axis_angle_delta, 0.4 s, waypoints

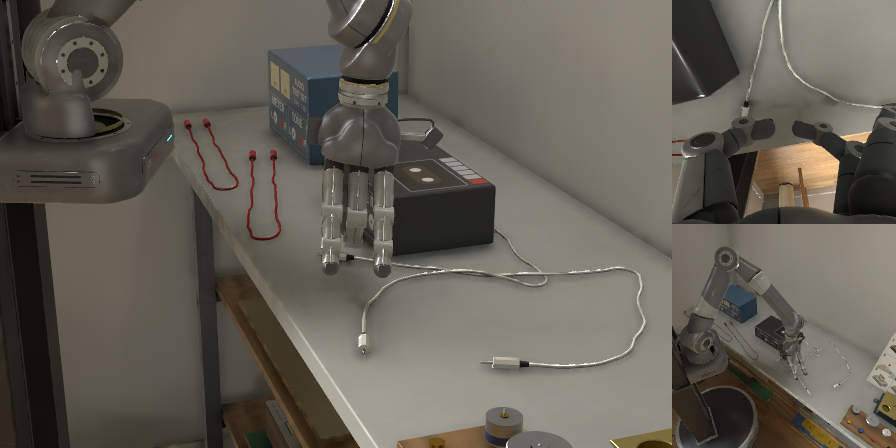R 457 -182 58, -8 -3 -100, 12 -99 2, 20, tips 0 -23 158, 30 124 158, 0 20 160, -30 121 160. Base. Camera 548 -1497 571, -8 93 -35, 100 8 -1

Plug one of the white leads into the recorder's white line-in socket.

position: -1.2 6.3 0.7; rotation: 0.27 0.65 -0.71 0.7; gripper: 2.0; thumb: 0.0 0.0 0.0; index: 0.0 0.2 -0.2; middle: 0.0 0.0 0.0; ring: 0.0 0.4 -0.4
